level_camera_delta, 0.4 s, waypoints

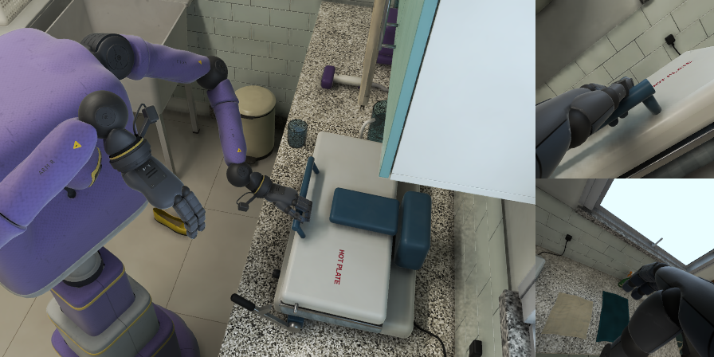R -151 714 537, 0 100 0, 79 0 -62, 83, tips 17 -11 104, 26 92 107, 7 92 107. L 88 1199 883, 39 90 -19, -90 41 12, 0, tips 59 -80 70, 26 -79 102, 7 -79 102. Camera 1383, 1 76 65, 100 -1 0

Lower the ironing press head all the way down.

R500500501500500500500 L500518501502499499500t496499501i500500500m500500500
